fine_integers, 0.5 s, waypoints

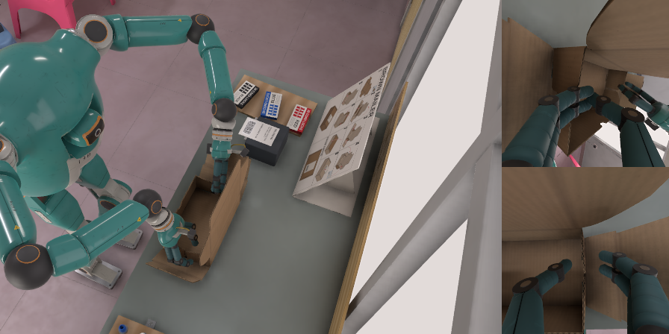R 537 -171 74, 43 1 -90, 2 -100 -1, 39, tips 0 -29 145, 12 28 146, -12 28 147. L 530 43 72, 22 -74 -64, 12 -63 76, 0, tips 0 10 143, 12 3 142, -12 2 143. Base. Camera 813 -632 1358, -14 52 -84, 93 36 6
53744,-17072,7361,-30535,-243,-6966,3933,0,-2861,14545,1151,2760,14637,-1151,2805,14658,52956,4268,7209,22611,2490,1893,0,0,1032,14347,1152,337,14222,-1152,236,14262,0,0,0

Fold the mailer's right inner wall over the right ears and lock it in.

52502,-25038,13361,-30036,36,-3332,3969,0,-2882,14471,1152,2745,14629,-1152,2892,14624,52942,4274,5862,22658,2531,1758,0,0,993,14288,1152,-767,14626,-1152,-753,14654,1,14,5
